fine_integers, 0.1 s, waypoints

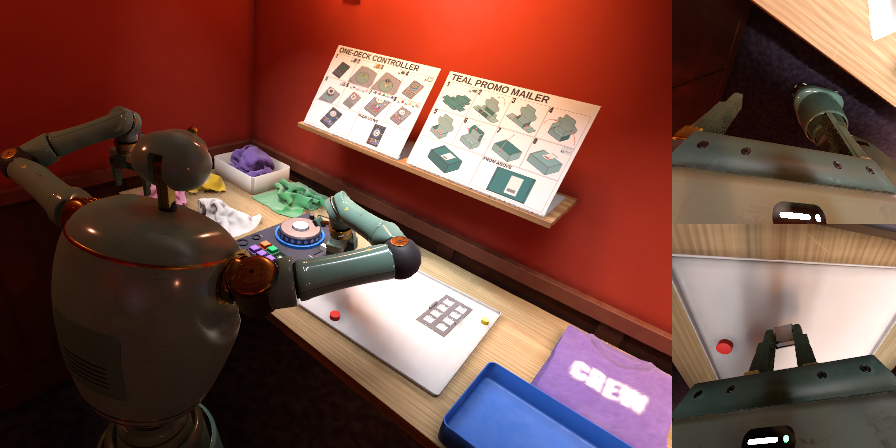R 490 -287 90, 13 -10 -99, 99 2 13, 25. L 366 399 199, 0 1 -100, 0 -100 -1, 110. Base. Camera -504 -637 826, 81 32 -49, 42 -90 11
49021,-28670,9011,20883,21238,298,2478,36637,39906,19896,-31358,-17,41,11000,0,0,0

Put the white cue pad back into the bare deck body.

48718,-24703,9175,22631,21568,2910,0,36630,39893,19898,-31417,-13,6,11000,-19,11,-10
